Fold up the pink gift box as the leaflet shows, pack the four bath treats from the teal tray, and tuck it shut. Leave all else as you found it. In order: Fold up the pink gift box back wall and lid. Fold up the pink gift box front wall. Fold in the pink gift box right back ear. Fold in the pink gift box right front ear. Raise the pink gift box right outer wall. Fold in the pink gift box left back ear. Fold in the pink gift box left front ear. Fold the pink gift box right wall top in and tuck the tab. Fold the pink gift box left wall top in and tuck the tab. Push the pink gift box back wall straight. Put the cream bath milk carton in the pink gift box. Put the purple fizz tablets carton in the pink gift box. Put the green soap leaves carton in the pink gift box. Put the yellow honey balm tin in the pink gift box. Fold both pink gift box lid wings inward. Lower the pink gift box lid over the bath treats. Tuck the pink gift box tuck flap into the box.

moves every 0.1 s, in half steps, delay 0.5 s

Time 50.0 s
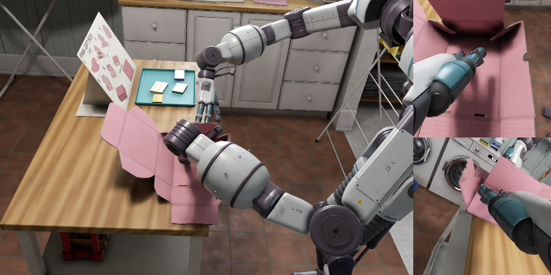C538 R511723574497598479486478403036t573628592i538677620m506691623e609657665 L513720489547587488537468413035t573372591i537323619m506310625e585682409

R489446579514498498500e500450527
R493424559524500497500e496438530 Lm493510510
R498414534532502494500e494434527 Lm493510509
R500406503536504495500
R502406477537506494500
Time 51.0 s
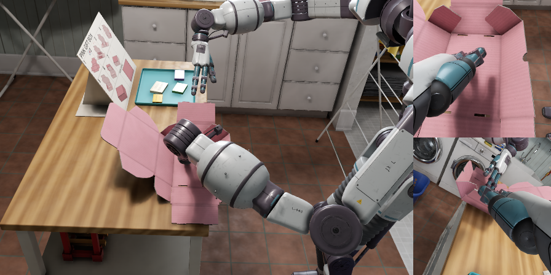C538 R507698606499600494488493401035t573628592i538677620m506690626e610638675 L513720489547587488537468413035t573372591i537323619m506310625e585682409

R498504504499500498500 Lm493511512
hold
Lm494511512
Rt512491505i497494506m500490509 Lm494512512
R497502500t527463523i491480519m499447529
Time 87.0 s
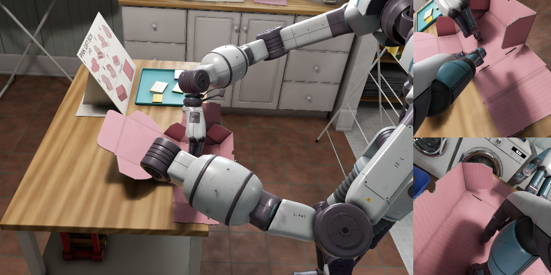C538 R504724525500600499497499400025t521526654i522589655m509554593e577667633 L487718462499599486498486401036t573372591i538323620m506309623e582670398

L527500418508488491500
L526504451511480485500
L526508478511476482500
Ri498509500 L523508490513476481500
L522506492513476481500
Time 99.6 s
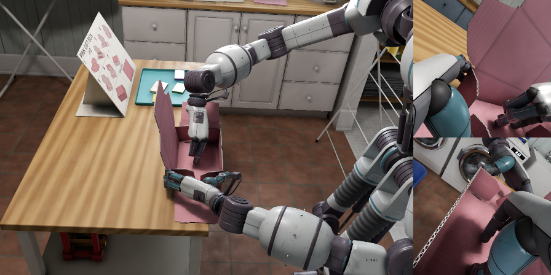C538 R504724525491600499498499400025t521527653i522589655m509554593e579668635 L505718494506531595600495495119t519537637i530347636m506351641e632697396

Rt505497500
hold
L497502503
L499502498
Rt504497501 L499502496
L499500493
Ri498507501
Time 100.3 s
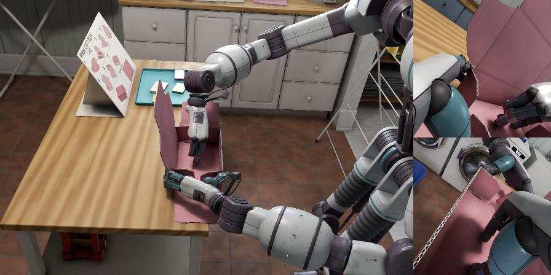C538 R504724525491600500498500400025t522527653i522590654m509554593e579668635 L505718494506531595600495495119t519537638i530347636m506351641e632697396

Rt504496502
Li500501501m500501501
Lt500498502i500502501
Ri498506501 Lt500497502
Rt504495501 Li500503502m500501501
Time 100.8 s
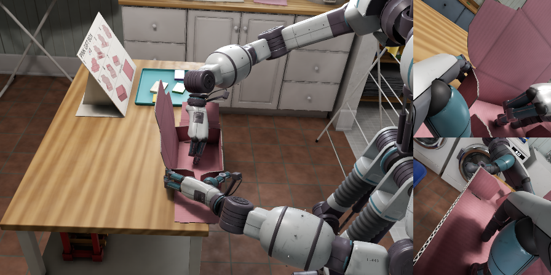C538 R504724525491600500498499400025t522527653i522590654m509554593e579668635 L505717493506531595600495495119t520535639i531347636m506351641e633696395

Lm500501500
hold
Lt500497502i500503501m500501500
Rt504495500 Li500503501
Lt499496502m500502501
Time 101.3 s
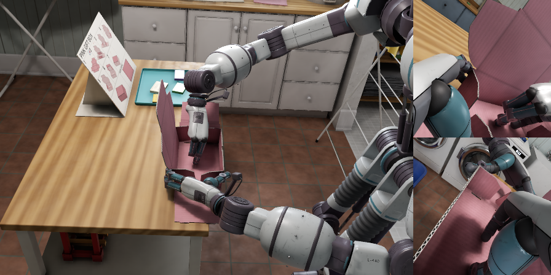C538 R504724525491600500498500400025t522527654i522590655m509554593e579667635 L505717493506531595600495495119t520535639i531348636m506352642e633696395

L496504501i500502502
Rt504495501 L495504504t499495502i499503502m500502501
Ri499506501 L494504508t499495503i499504503m500503502
L492506509t499494503i500505503m500504502
L494506508t499493503i500505503m500504502
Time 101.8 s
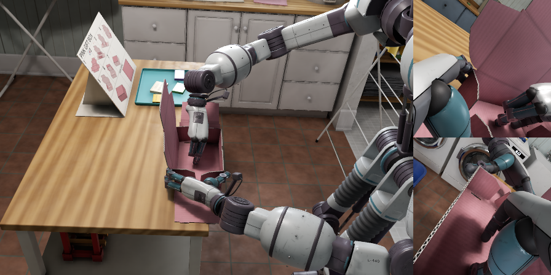C538 R504724524491600500498499400025t522526653i522590655m509554593e579668635 L505717493506531595600495496119t520533641i531350638m506353642e633696395

Rt503495501
L497504508t499491504i500503502m500503502
Lt499490505i500503502m500504502
Lt499489505i500504502m500505502
Rt503496501i498507501 Lt499488505i500504502m500505502
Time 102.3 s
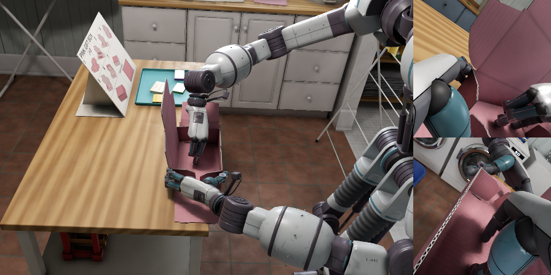C538 R504724524491600500498499400026t522526653i522589655m509554593e579668635 L505717494506531595600495495119t520531641i530354641m506357644e632696395

Lt499487505i500504502m500506502
Lt500486506i500503502m500506503
L492506507t500485506i500503502m500507503
Lt500484506i499505503
R504524505502500496500t501501500i500500501 Lt499483506i499507503m500508503
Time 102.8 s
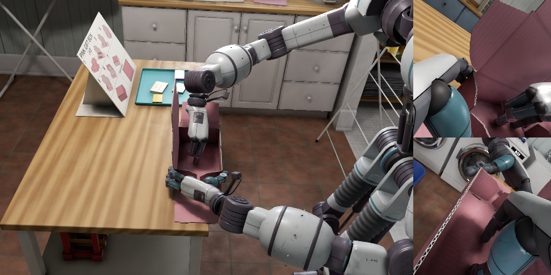C538 R504724524491600500498499400026t522526653i522589655m509554593e579668635 L505717494506531595600495495119t519529643i530359643m506359646e632696395

R514506504502498490500t500504499i501495499m500500499 Li500508503
R521482506502496487500t500513498i502485497m500500496 Lt499483506m500509503
R512446511t500519496i503479495m500499496 Lt498483505i499508502m500509502
R499412514500498503500t501514497i502486497m500500496 Lt498481506i499510504m499511503
R492402518499498511500t499493501i498510502m500500503
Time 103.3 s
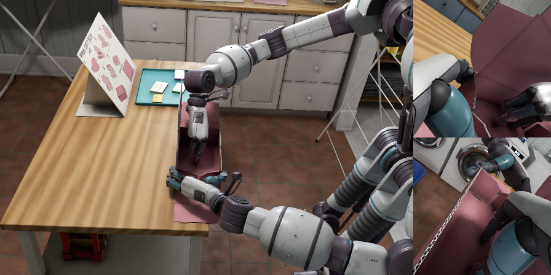C538 R504724525491600500497499400026t522526654i522590655m509554593e579668635 L505717494506531595600495495119t519526644i530361645m506360648e633696395

R484402524500500518500t499487503m500500503e495454534 Li499511504m500511503
R478420527500500518500m500500503
R486464517m500500501
Ri500501500
Li500512504
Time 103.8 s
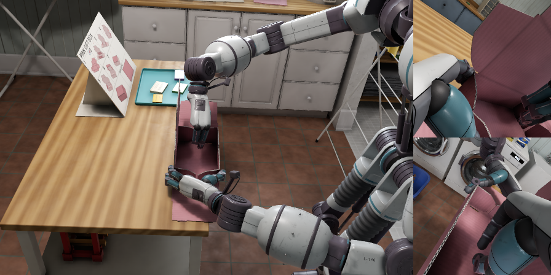C538 R506708528492600500500500400002t522542650i524573652m509554589e578661640 L504717495506531595600495495119t519525645i530361646m506360648e632697396

hold
R500500500 L500500500500500500500
hold
Li499513504
hold
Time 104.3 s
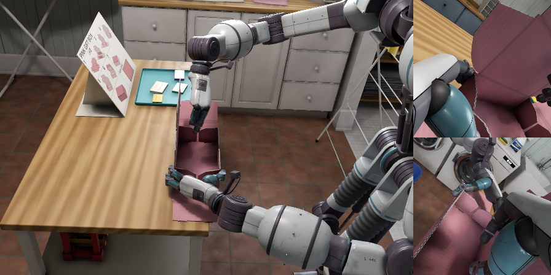C538 R502697531483599500500500400020t521529653i522586655m509554592e578656644 L504717495506531595600495496119t520526645i531361646m507360649e632697396

hold
R497494505500500503500
R492486509500500506500 L503504500i500514504
R491480511501500507500 L504504499502500499500
R489480515501500507500 L506506500500500497500
R473470536500500516500 L503504500
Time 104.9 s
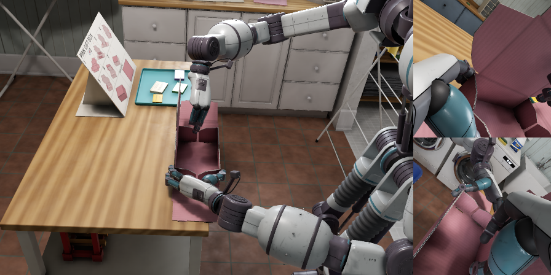C538 R502697531483599500500500400020t521529653i523586655m509554592e578656644 L504717495506531595600496496119t519526645i530362646m506360649e632697395

R458466555500500524500
R447476552500500521500
R444492533501500513500
R460498518497500503500
R489494518493500495500
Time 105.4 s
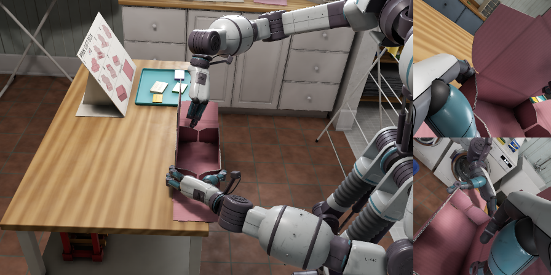C538 R498690536475597500500500400020t521529653i523586655m509554592e579653648 L505717495506531595600495496119t519526645i531362646m507360649e632697395

R532486531488500486500
R566480546483498478500t499500500
R569486570475498477500
R553500592467500481500
R539514606463502485500e599496562
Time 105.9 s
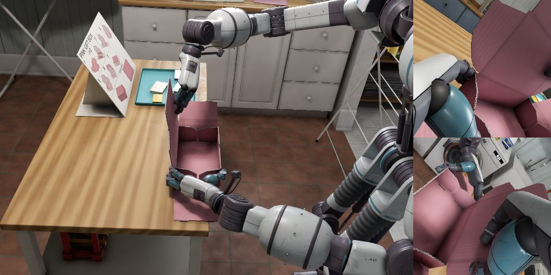C538 R488686545467594497500497400020t522530653i523586655m509554592e581651651 L505717495505531595600495496119t520526645i531362646m507360649e632696395

R533520612463502487500e596498552
R528528605461502489500e587508539 Lt500481505i498514504
R527542593460502490500
R518566566461502494500
R507586539462502499500
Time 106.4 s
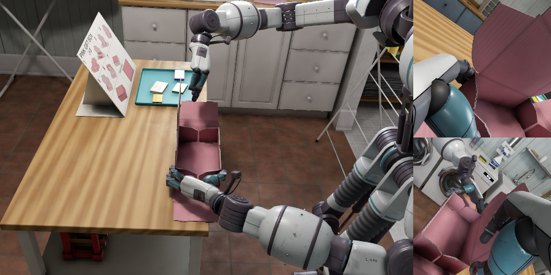C538 R503684564482595474498473404020t521530653i523586655m509554592e601649666 L505718495505531595600495496119t519526645i531362646m507360649e633697395

R502608514462500502500e519588455
R498608501464500502500e508588442
R499572496477500501500e503558458
R499528496
hold
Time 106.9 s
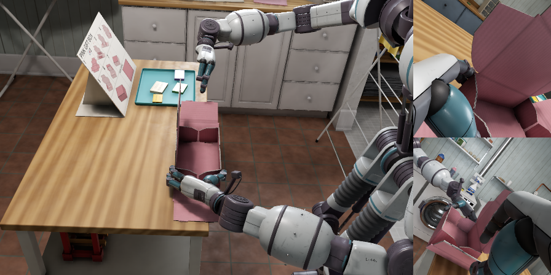C538 R508696584486580442495441419020t521530653i523586655m509554592e619658669 L505718495505531595600495496119t520525645i531362646m507360649e633697395

hold
hold
hold
Lt499491503i499508503m499506501
Lt500499500i500500501m500500501
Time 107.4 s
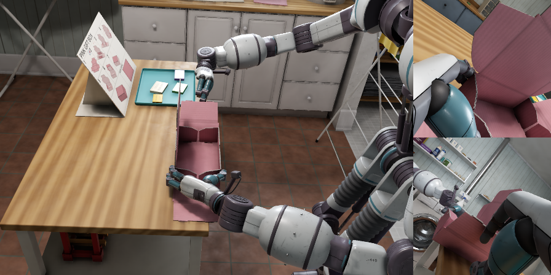C538 R508711583485569429496428431020t521530653i523586655m509554592e620671661 L505718495505531595600495496119t520525645i531362646m507360649e633697395

L498502501t500501500i500499500m500499500
Lt497501499i500500499m500500499
Lt500502499i499501499m500500499
Lt499501499i499500499m500499499
Lt497500499i499499499m500499499
Lt498500499
Lt500500499
L498502501
hold
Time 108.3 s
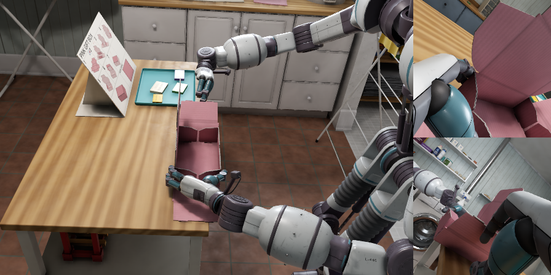C538 R508711583485569429496428431020t521530653i523586655m509554592e620671661 L505718495506531595600495496119t520527644i531359644m507358648e632697395

Lt501500500i500501500
Lt502500500
hold
hold
Lt502500501i500501501
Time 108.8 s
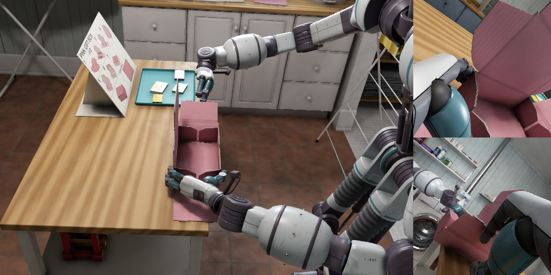C538 R508711583485569429496428431020t521530653i523586655m509554592e620671661 L504718495506531595600494496119t520528642i531358643m507357647e632697395

L500500500
L503498500t500500501i500502501
L503496500t499500500
L503498500t498499500
hold
hold
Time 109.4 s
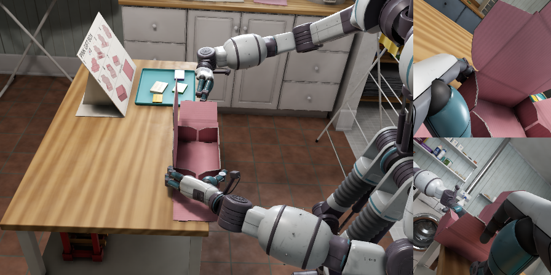C538 R508711583485569429496428431020t521530653i523586655m509554592e620671661 L504718495506531595600495496119t522528643i531358643m507357647e632697396

Lt499500500
hold
R498508491496500501500
R492522475489500502500
R491516463490500501500
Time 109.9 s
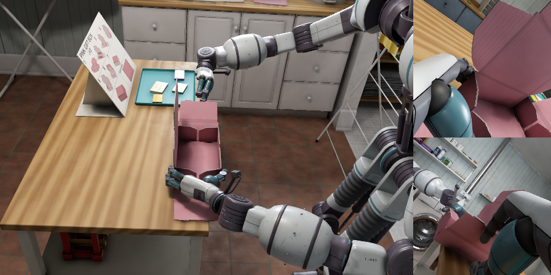C538 R508711583485569429496428431020t521530653i523586655m509554592e620671661 L505717495506531595600494496119t520528643i531358643m507357647e632696395

R495494457499500498500 Li500502501
R499474459507500499500 Lt501499500
R501474459510500499500
R500474460508500501500e491482511
R500474460508498501500
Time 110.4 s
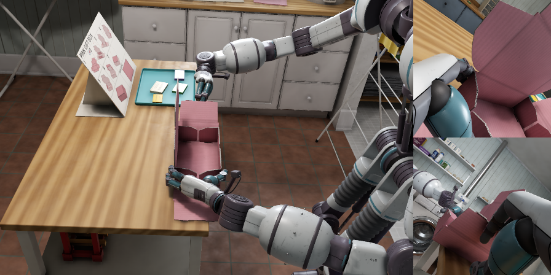C538 R507714578485565425496424435020t521530653i523586655m509554592e618675656 L505718495506531595600494496119t520528643i531358643m507357647e632696395

R500474460510498499500
R500476457510500499500 Li501502501
R500480457511500498500
R500490455514498498500 Lt500501500
R499496453514498498500
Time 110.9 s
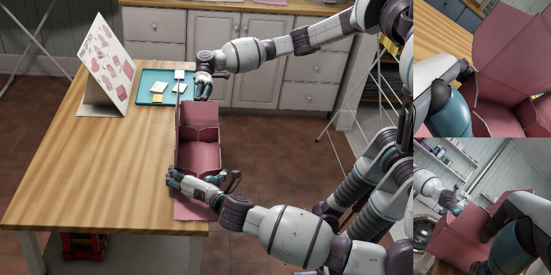C538 R507707568486571430496429429020t521530653i523586655m509554592e616672658 L505717495506531595600494496119t521527643i531359644m507357647e632696395

R499500453517498498500e470484499
R500502455521498497500i499502501e463476500 Li500501500
R500510457527498498500i499504501e456470498
R498518464533496498500
R499526474538496498500i499505501
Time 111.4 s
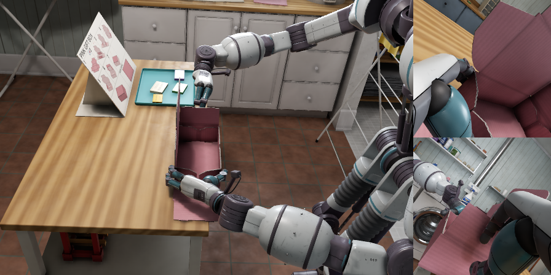C538 R507704556488579439496439421019t521530653i523585654m509554592e610669658 L505717495506531595600494496119t520528643i531359644m507357647e632696395

R500526484540496497500i499505501 Lt501499500i500501501
R499524493538496498500
R497522497540496500500
R498522501540496500500
R498516504531498499500i500499500
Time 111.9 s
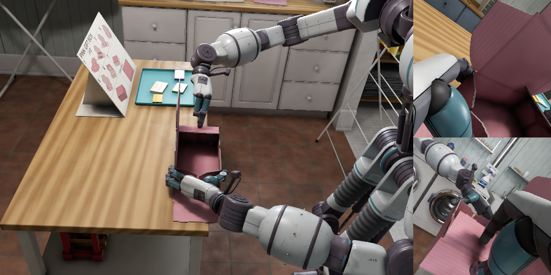C538 R506707547491592463497462407020t521530653i522585655m509554592e599661657 L505717495506531595600494495119t520528643i531359643m507357647e632696395

hold
Ri500497499
Li499502501
Ri500496499 Lm499501501
hold
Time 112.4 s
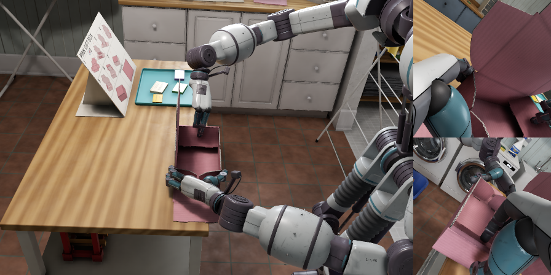C538 R506713548493600495500495400022t521530653i522590655m509554592e588655654 L505718495506531595600494496119t520528643i531358644m507356646e632697395

Ri500496500 Li499503501
Lm500501500
Rt500501500i500499500
R500506500t500504500
R502510499503500500500t500505500i500500499 Lt500500501i500502501m500501500
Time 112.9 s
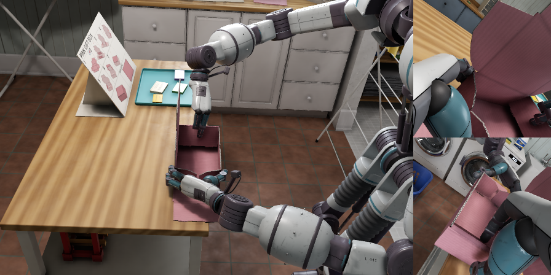C538 R506713548493600496500496400021t521529653i522588655m509554592e588655654 L505717495506531595600495496119t520528643i531358644m507357647e632697395

R500512497t500505500
R500510497503500500500t500504500
R502510499t500504500i500502500 Lt499500500i500502500
R502510499503500500500t500504500 Lt498500500
R500512500t500504500
